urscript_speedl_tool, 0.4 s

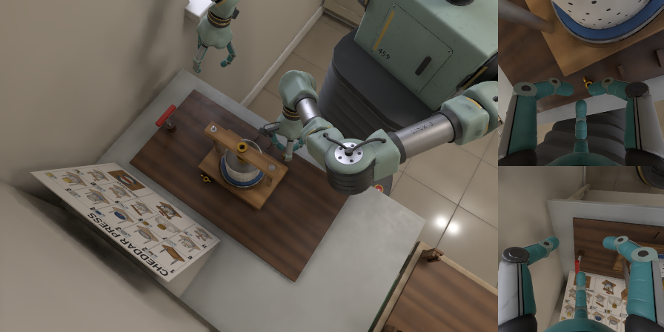R -119 833 635, -28 96 -6, 44 7 -89, 76, tips 0 -46 147, 40 23 146, -40 23 146. L 116 978 404, -3 93 -37, -82 19 54, 25, tips 0 21 132, 17 -11 133, -18 -10 133. Base. Camera 1031, 0 94 35, 100 0 0

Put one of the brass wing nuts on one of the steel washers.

speedl(in_tool([0.000, 0.000, 0.000, 0.00, 0.00, 0.00]), a=5) # right
rq_move(118) # right
set_thumb([0.000, 0.000, 0.000]) # right
set_index([0.000, 0.000, 0.000]) # right
set_middle([0.000, 0.000, 0.000]) # right
speedl(in_tool([-0.019, 0.010, 0.053, 0.00, 0.00, 0.02]), a=5) # left
rq_move(211) # left
set_thumb([0.000, 0.000, 0.000]) # left
set_index([0.000, 0.000, 0.000]) # left
set_middle([0.000, 0.000, 0.000]) # left
set_base([0.000, 0.000, 0.000])
